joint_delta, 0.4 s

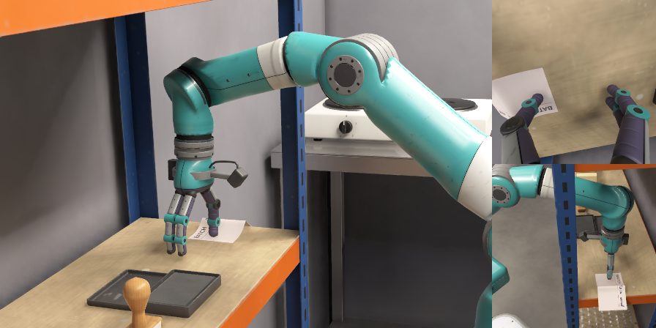R joints 55 43 62 -23 89 -118, 350 -394 965, 5 3 -100, 81 59 6, 88, tips 0 -51 122, 10 52 123, -10 52 123. Torso joints 523. Camera 758 716 1380, -40 -88 -25, -91 42 -4

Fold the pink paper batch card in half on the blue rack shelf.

R501504502511496498485t500506501i500499500m500499500
